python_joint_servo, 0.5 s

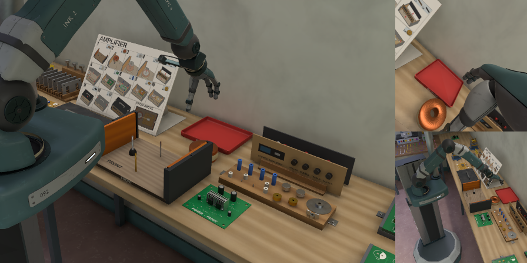R joints -77 42 96 5 0, 193 619 202, 0 0 -100, 23 97 0, 96, tips 15 -18 120, 21 112 121, 4 112 122. Torso joints 719. Base. Camera 597 -460 722, -31 82 -48, 92 38 5
arm.servo_j([-1.336, 0.734, 1.676, 0.088, -0.002])
arm.gripper.move(0.096)
arm.move_thumb(0.015, -0.018, 0.120)
arm.move_index(0.021, 0.112, 0.121)
arm.move_middle(0.004, 0.112, 0.122)
torso.move(0.719)
base.move(0.000, 0.000, 0.000)

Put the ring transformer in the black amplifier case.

arm.servo_j([-1.337, 0.723, 1.679, 0.096, -0.001])
arm.move_index(0.021, 0.112, 0.120)
torso.move(0.667)
